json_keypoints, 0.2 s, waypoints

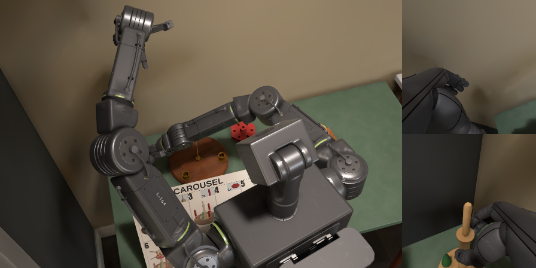R 539 191 135, -25 52 -82, 90 43 0, 24, tips 13 21 105, 20 57 105, 5 58 105, -8 34 55, -18 33 50. L 581 102 587, 0 0 -100, -100 0 0, 81, tips 13 10 103, 18 -89 104, 3 -90 105, -11 -90 102, -24 -88 86. Base. Camera -310 340 1439, 54 -24 -80, -48 -87 -6
{"right": {"points": [568.6, 129.5, 233.2, 518.5, 181.9, 135.0, 558.5, 201.1, 134.8], "thumb": [12.6, 20.8, 104.7], "index": [19.8, 57.1, 105.1], "middle": [5.1, 58.4, 104.8], "ring": [-8.5, 34.0, 55.4], "little": [-17.6, 32.6, 49.7]}, "left": {"points": [581.6, 102.3, 707.0, 531.1, 102.3, 587.1, 631.7, 102.3, 587.0], "thumb": [12.7, 10.4, 103.3], "index": [17.7, -89.1, 104.2], "middle": [3.3, -89.6, 105.2], "ring": [-10.5, -90.1, 102.1], "little": [-23.7, -87.9, 85.7]}, "base": [0.0, 0.0, 0.000]}

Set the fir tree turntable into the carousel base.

{"right": {"points": [568.6, 129.5, 233.2, 522.2, 183.7, 135.0, 554.9, 199.4, 134.9], "thumb": [12.6, 25.8, 104.7], "index": [19.8, 53.1, 105.1], "middle": [5.1, 54.4, 104.8], "ring": [-8.5, 34.2, 55.5], "little": [-17.3, 32.6, 49.6]}, "left": {"points": [581.6, 102.4, 707.0, 531.1, 102.4, 587.1, 631.7, 102.4, 586.9]}}
